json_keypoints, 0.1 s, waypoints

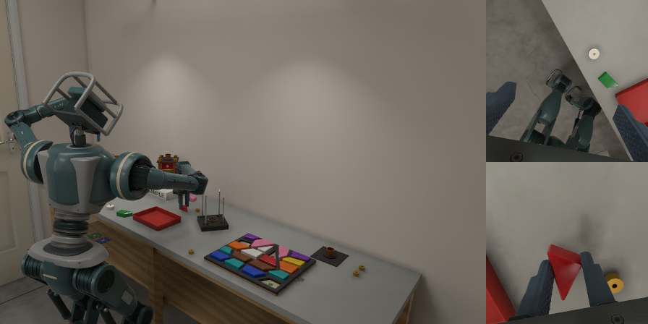R 556 -156 30, 0 -1 -100, 93 -37 0, 31. L 369 288 373, 0 -1 -100, 46 -89 1, 110. Base. Camera -1044 -1010 764, 92 31 -26, 33 -94 4
{"right": {"points": [556.2, -154.6, 149.7, 532.1, -146.4, 29.7, 579.8, -165.2, 29.7]}, "left": {"points": [369.4, 288.3, 493.4, 399.3, 229.8, 373.7, 339.5, 345.2, 373.0]}, "base": [0.0, 0.0, 0.000]}

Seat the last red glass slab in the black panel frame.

{"right": {"points": [543.1, -157.8, 176.7, 533.4, -155.5, 56.7, 552.1, -162.8, 56.7]}, "left": {"points": [369.9, 287.8, 493.5, 398.2, 229.0, 373.6, 340.2, 345.3, 373.4]}, "base": [0.1, 0.1, -0.001]}
